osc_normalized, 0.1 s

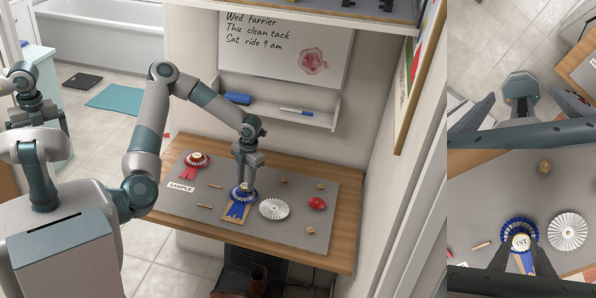R 157 -687 79, 0 0 -100, -99 -16 0, 42. L 358 -54 329, 0 0 -100, 0 -100 0, 128. Base. Camera -825 42 1118, 68 -44 -58, -52 -85 3

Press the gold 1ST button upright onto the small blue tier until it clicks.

[0.000, 0.000, 0.000, -0.001, 0.000, 0.005, 0.50, 0.000, 0.000, 0.000, 0.000, 0.000, 0.000, -1.00, 0.000, 0.000, 0.000]
